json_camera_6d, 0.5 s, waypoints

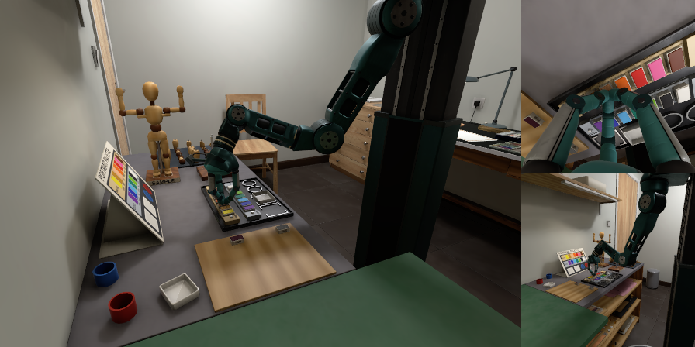R -112 77 832, -1 93 36, 60 -29 74, 0, tips 0 -5 152, 7 4 152, -7 4 152. Base. Camera 1215, -1 -93 -37
{"arm": {"position": [-0.112, 0.077, 0.832], "rotation": [-0.797, -0.226, 0.561, 0.605, -0.287, 0.743], "gripper": 0.000, "thumb": [0.000, -0.005, 0.152], "index": [0.007, 0.004, 0.152], "middle": [-0.007, 0.004, 0.152]}, "base": [0.000, 0.000, 0.000]}

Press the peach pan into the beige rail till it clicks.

{"arm": {"position": [-0.105, 0.072, 0.813], "rotation": [-0.796, -0.222, 0.563, 0.605, -0.299, 0.738], "gripper": 0.000, "thumb": [0.000, 0.004, 0.148], "index": [-0.004, -0.002, 0.146], "middle": [0.006, -0.003, 0.145]}, "base": [0.000, 0.000, 0.000]}
